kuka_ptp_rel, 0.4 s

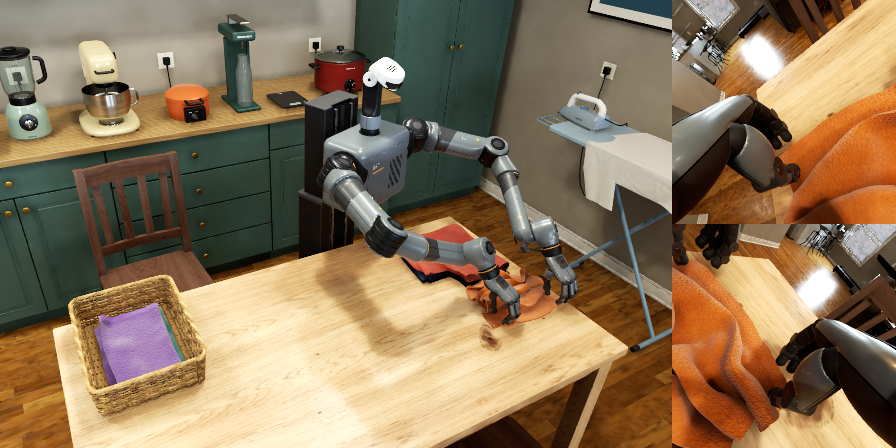R joints 74 42 -97 99 35 -61 98, 611 -29 787, 0 0 -100, 100 -3 0, 31, tips 17 23 123, 26 70 124, 6 71 124, -15 71 121. L joints 69 52 -90 83 55 -34 49, 705 164 788, 1 1 -100, -95 31 -1, 31, tips 17 -23 123, 26 -70 124, 6 -71 125, -15 -71 121. Torso joints 597. Base. Camera 1009 -1410 1915, -52 67 -53, 78 62 3

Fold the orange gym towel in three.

R: PTP_REL {A1 -1.13, A2 -1.60, A3 -1.41, A4 -2.16, A5 -2.04, A6 0.98, A7 1.31}
L: PTP_REL {A1 -1.60, A2 -1.56, A3 -0.13, A4 -2.11, A5 -1.57, A6 1.31, A7 0.48}
